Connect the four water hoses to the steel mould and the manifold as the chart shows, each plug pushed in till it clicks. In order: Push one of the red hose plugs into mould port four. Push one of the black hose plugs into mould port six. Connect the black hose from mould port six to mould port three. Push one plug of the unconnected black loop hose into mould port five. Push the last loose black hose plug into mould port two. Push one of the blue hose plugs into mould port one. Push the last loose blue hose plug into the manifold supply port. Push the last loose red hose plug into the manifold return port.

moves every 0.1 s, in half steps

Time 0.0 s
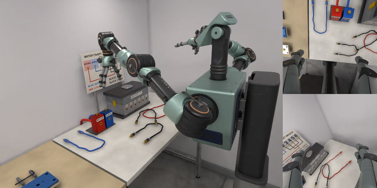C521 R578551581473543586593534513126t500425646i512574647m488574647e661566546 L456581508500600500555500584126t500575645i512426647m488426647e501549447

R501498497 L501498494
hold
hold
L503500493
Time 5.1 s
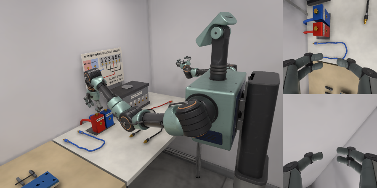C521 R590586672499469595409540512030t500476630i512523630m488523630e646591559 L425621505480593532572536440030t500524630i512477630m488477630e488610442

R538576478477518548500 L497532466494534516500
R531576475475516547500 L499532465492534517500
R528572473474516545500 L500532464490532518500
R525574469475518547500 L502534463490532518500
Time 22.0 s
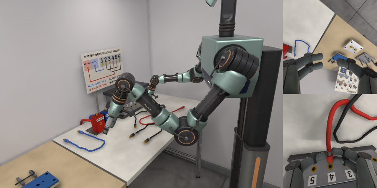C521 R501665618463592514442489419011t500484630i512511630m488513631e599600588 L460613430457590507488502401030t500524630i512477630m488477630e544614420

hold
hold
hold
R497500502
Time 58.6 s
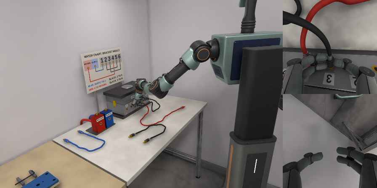C521 R699646595501593537400503494030t500476629i512523630m488523631e709625502 L484666616479593531433510426012t500516629i512487630m488487631e523602524

L500496500
L505496497
L507496493
L507496493
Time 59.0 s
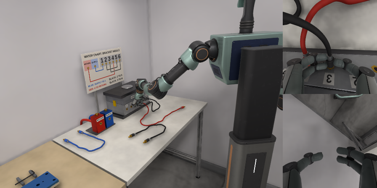C521 R698646595501593537400503494030t500476629i512523630m488523631e709625502 L484666616479592532433510426012t500516629i512487630m488487631e523602522

hold
hold
Lt500492496i500506498m500507497
Lt500500499i500501500m500501500
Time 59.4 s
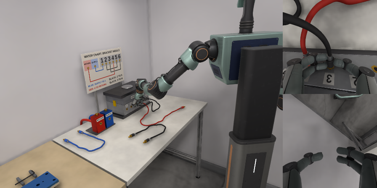C521 R698646595501593537400503494030t500476629i512523630m488523631e709625502 L484666616479592532433510427012t500516630i512487630m488487631e522602522

Lt500502500i500499500m500498500
Lt500503500i500497500m500497500
Lt500504500i500496499m500495500
Lt500507500i500492499m500491499
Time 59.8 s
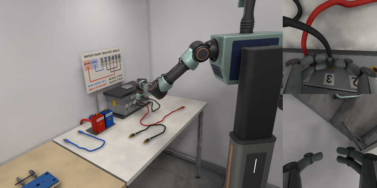C521 R698646595501593537400503494030t500476629i512523630m488523631e709625502 L485666615479592532433510427018t500519630i512485631m488484631e523602521

Lt500505500
hold
Li500497501m500498500
hold
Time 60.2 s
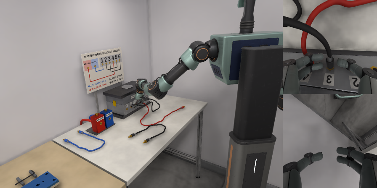C521 R698646595501593537400503494030t500476629i512523630m488523631e709625502 L485666615479592532433510427030t500524629i512478630m488477630e523602521

L507488496
L512472492
L518452484500498500500
L525432472503494501500
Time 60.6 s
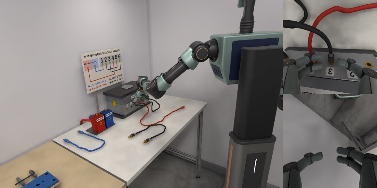C521 R698646595501593537400503494030t500476629i512523630m488523631e709625502 L487659613478592532434510426030t500524630i512477631m488477630e520600518

L527432461504486502500
L525448453506478501500
L518468455506476501500
L512482466506480501500
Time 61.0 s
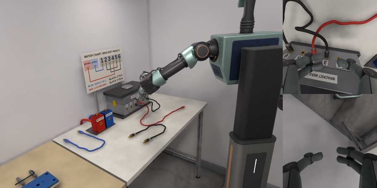C521 R698646595501593537400503494030t500476629i512523630m488523631e709625502 L491650604472591532445512417030t500524630i512477631m488477630e511588507

L509490480504486500500
hold
L502496496500500500500
hold
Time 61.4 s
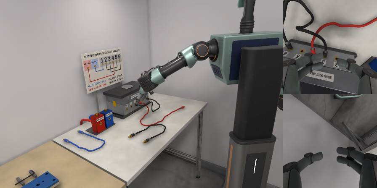C521 R698646595501593537400503494030t500476629i512523630m488523631e709625502 L492649602471590532449513415030t500524630i512477631m488477630e508584505

hold
hold
hold
L503496498
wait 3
B500501504
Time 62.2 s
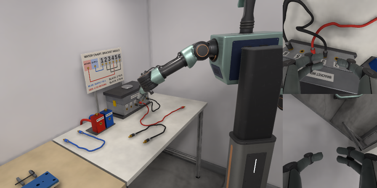C521 R698646595501593537400503494030t500476629i512523630m488523631e709625502 L492649602471590532449513415030t500524630i512477631m488477630e508583505

B502502517
B504504534
B506506550
B506507560
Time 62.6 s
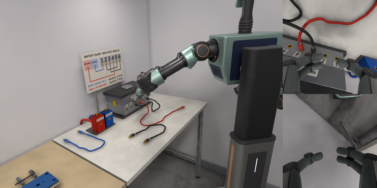C521 R691646600498593537401503488030t500476629i512523630m488523631e706625509 L484648593468590530455513412030t500524630i512477631m488477630e506584494

B507508564
B506508561
B506506553
B504504541
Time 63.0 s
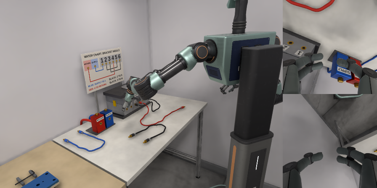C521 R664646610491593536405503468030t500476629i512523630m488523631e699625523 L463649562464590523473514405030t500524630i512477631m488477630e505583473

B502502522
hold
hold
hold
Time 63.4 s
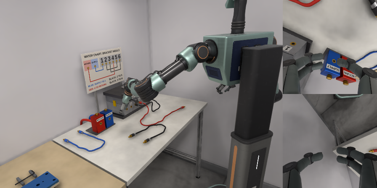C521 R659646612490593536407503464030t500476629i512523630m488523631e698625526 L460649556462590522477514404030t500524630i512477631m488477630e506583468

hold
hold
L499504491503488498500
L499512484504474495500
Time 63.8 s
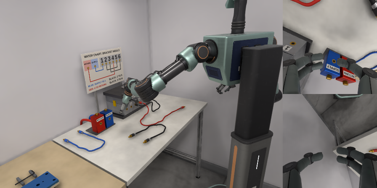C521 R659646612490593536407503464030t500476629i512523630m488523631e697625526 L460649555462590521481515403030t500524630i512477631m488477630e506583468

L504518469506460491500
L513522454508450490500
L529524438509446492500
L548524426506444491500
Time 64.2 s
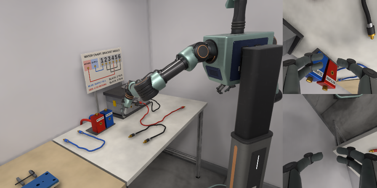C521 R659646612489593536407503464030t500476629i512523630m488523631e698625526 L463655546462592513516520403030t500524630i512477631m488477630e505579464

L558522424497450492500
L562526427491456494500
L562536434488462496500
L556544440488468496500
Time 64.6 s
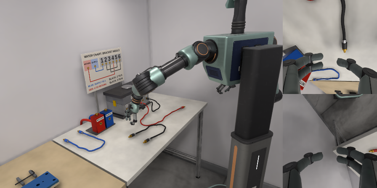C521 R659646612490593536407503464030t500476629i512523630m488523631e698625526 L475661530464593496547515413030t500524630i512477631m488477630e505575460

L535542463492480498500
L519538481494490499500
L507524493
L503510498
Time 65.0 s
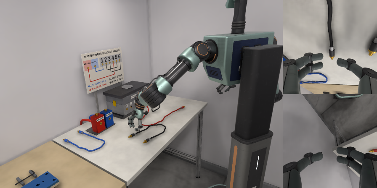C521 R659646612490593536407503464030t500476629i512523630m488523631e697625526 L480670524467594489556510418030t500524630i512477631m488477630e513587458

hold
hold
hold
L497506495
L492518491
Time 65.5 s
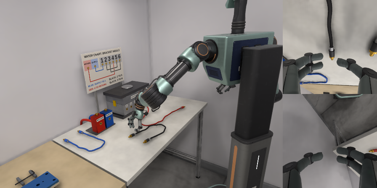C521 R659646612489593536407503464030t500476629i512523630m488523631e697625526 L480671524466594489556510418030t500524630i512477631m488477630e514588457

L492532491501498502500
L493542493t500497500i500503500m500503500
L497540495t500496499i500502499m500502499
L501528497t500497500i500502500m500502500
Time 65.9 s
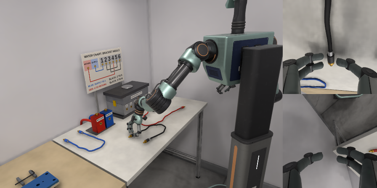C521 R659646612489593536407503464030t500476629i512523630m488523631e697625526 L478679523466593489557511418026t500522629i512479631m488479630e520596458

L502514499t500497499i500502499m500502499
L503504501t500495497i500505498m500504498
Lt500501500i500501500m500501500
Lt500498500i500503500m500503500
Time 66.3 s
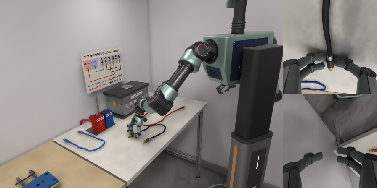C521 R659646612489593536407503464030t500476629i512523630m488523631e697625526 L478681523466593489556511418020t500518628i512482629m488481629e521598459

Lt500498502i500503501m500503502
Li500504501m500504501
Lt500497501i500504501m500504501
Lt500496500i500505500m500505500
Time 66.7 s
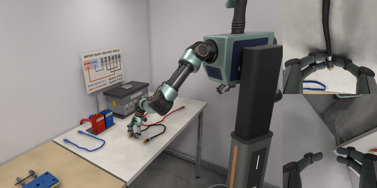C521 R659646612489593536407503464030t500476629i512523630m488523631e697625526 L478681523466593489556511418016t500517629i512484631m488484631e521598459

Lt500501500i500499500m500505500
Lt500498498i500503498m500503498
Lt500492495i500507496m500506496
Lt500487492i500510494m500508494
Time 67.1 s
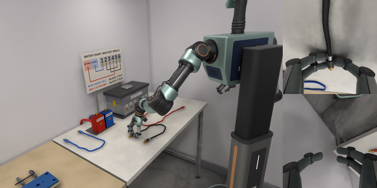C521 R659646612489593536407503464030t500476629i512523630m488523631e697625526 L478681523466593489556511418013t500517629i512486630m488487631e521598459

Lt500490494i500507496m500507496
Lt500490494i500508497m500508496
Lm500509496
Lt500489494
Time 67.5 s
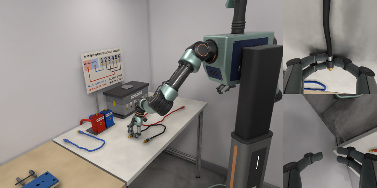C521 R659646612489593536407503464030t500476629i512523630m488523631e697625526 L478681523466593489556511418012t500516629i512487630m488486630e521598459

hold
Li500508496m500510495
L502494499t500488493i500509496
L502480499
L502460499
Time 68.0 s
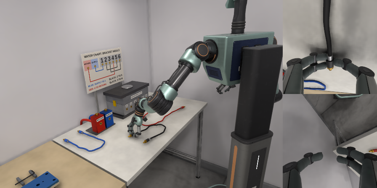C521 R659646612489593536407503464030t500476629i512523630m488523631e697625526 L478680523466593489556511418012t500516629i512487630m488486631e520597458

L502436499t500488492i500509495m500511494
L502422499t500487492i500510495
L502430499m500512494
L503448498t500486491i500511494m500512493
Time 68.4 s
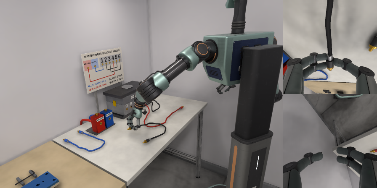C521 R659646612489593536407503464030t500476629i512523630m488523631e697625526 L478667523465593489556511418012t500516629i512487631m488486631e507577458

L504472500
hold
L502496499
hold
